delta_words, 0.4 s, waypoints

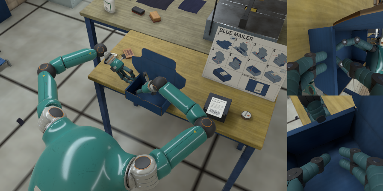R -21 1137 999, -37 76 53, 82 1 57, 14, tips 0 -17 146, 12 15 146, -12 14 147. L -75 1097 1041, 72 60 -35, 46 -79 -41, 26, tips 0 21 145, 12 -22 147, -12 -22 147. Base. Camera 1976, -1 77 64, 100 1 0

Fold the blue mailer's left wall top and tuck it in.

R right 42 up 35 near 45 tipaway 0 close 1t500500500i500500500m500501500 L up 7 near 13 tipaway 22 ccw 7 tipleft 29 open 4t500503500i500499500m500500500 B500500500
